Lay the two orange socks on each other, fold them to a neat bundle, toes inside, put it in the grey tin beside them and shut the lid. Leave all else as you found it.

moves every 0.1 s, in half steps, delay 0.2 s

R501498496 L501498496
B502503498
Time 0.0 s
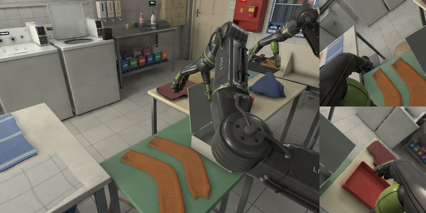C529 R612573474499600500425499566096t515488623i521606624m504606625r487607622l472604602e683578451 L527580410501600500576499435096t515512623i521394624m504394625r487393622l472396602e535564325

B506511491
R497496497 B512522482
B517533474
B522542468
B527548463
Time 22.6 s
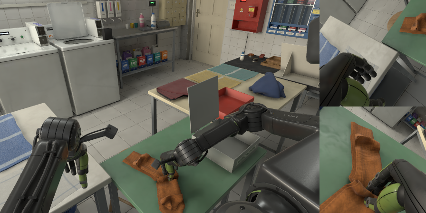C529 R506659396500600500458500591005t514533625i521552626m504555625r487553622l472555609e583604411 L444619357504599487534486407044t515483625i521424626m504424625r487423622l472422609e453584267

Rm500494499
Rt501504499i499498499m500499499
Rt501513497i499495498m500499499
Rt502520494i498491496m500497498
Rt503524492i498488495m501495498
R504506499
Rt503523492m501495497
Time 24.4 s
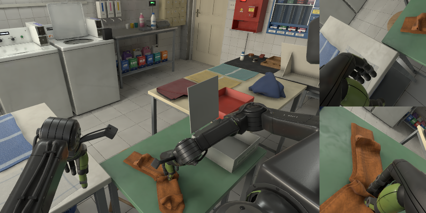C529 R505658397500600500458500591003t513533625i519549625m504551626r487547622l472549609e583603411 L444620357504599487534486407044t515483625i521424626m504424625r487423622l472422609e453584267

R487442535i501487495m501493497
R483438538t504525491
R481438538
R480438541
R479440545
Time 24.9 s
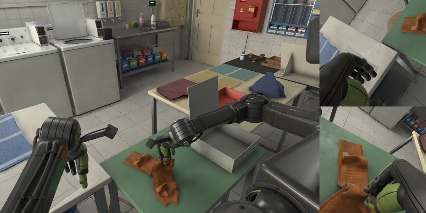C529 R501643406500600500458500591002t515533625i524548625m505552626r487547622l472549609e583594413 L444619357504599487534486407044t515483625i521424626m504424625r487423622l472422609e453584266

R476438548
R474438550501500502500e486472493
R475442552e485476492
R475448552e480470489
R474452550e475456484
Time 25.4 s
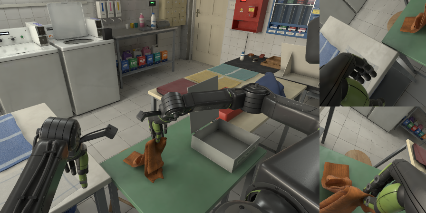C529 R494629418500600499458501591002t515533625i524548625m505552626r487547622l472549609e581586413 L444620357504599487534486407044t515483625i521424626m504424625r487423622l472422609e453584266

R476456548e476458481
R482468540
R489478528
R495486514502500501500
hold
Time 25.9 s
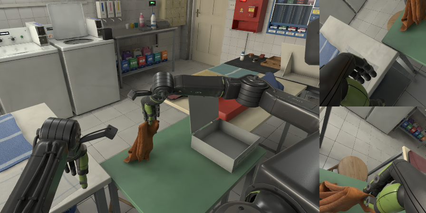C529 R487617432500600499458501591002t515533625i524548625m505552626r487547622l472549609e575577408 L444620357504599487534486407044t515483625i521424626m504424625r487423622l472422609e453585266

L504498499
hold
hold
hold
R504496499
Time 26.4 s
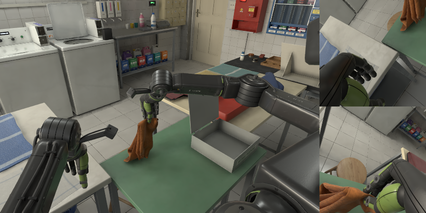C529 R486617432500600500458500591002t515533625i524548625m505552626r487547622l472549609e574577408 L444620357504599487534486407044t515483625i521424626m504424625r487423622l472422609e453585266

hold
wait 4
R508516485
R517534471
R523544461
R527548453
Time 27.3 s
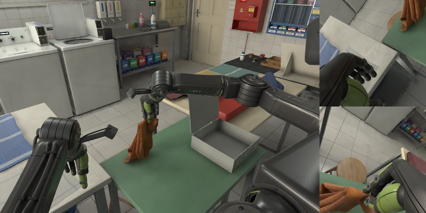C529 R487619431500600500458500591002t515533625i524548625m505552626r487547622l472549609e575577408 L444620357504599487534486407044t515483625i521424626m504424625r487423622l472422609e453585266

R530552450
R530550449498500499500
R528548451
R527544455
R526540460e507528502
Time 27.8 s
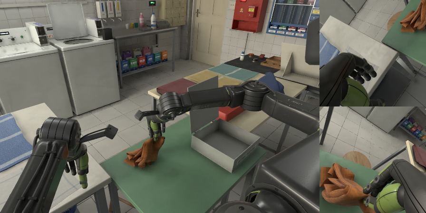C529 R494634417500600500459500591002t515533625i524548625m505552626r487547622l472549609e581586413 L444620357504599487534486407044t515483625i521424626m504424625r487423622l472422609e453585266

R523536463e506532500
R521536463e504526499
R521536463
R521536463
R521536463
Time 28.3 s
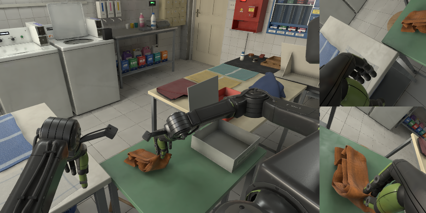C529 R500644408500600500459500591002t515533625i524548625m505552626r487547622l472549609e582592413 L444620357504599487534486407044t515483625i521424626m504424625r487423622l472422609e453584266

R518532468
R516524475
R511512487
R505502495
hold
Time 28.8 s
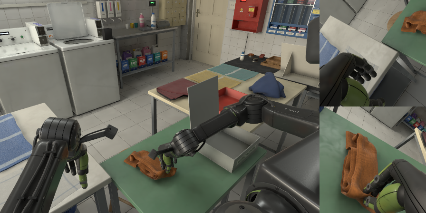C529 R505654399500600500459500591002t515533625i524548625m505552626r487547622l472549609e583597412 L444620356504599487534486407044t515483625i521424626m504424625r487423622l472422609e453584266

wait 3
R504496499i495489495
R505496497t501515495i497497498m499501498r499508501l498507501
R505496495t500496499i498515502m499512500r499519501l498519502
R505494495t501482500i500527501m499524501r499528501l499526501
R505494495t501478500i499527500m500520500r500525500l502524499
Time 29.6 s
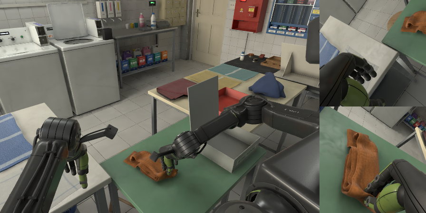C529 R505654398500600500459500591003t514534625i522551626m504553626r487551622l471553610e583597412 L444620357504599487534486407044t515483625i521424626m504424625r487423622l472422609e453584266

R505494497i499519498m500514499r501514499
R505494497t500494500i499507499m500508499r501506498l502508498
R505492497t500499500r501502499l501503499
R505482495
R501472498
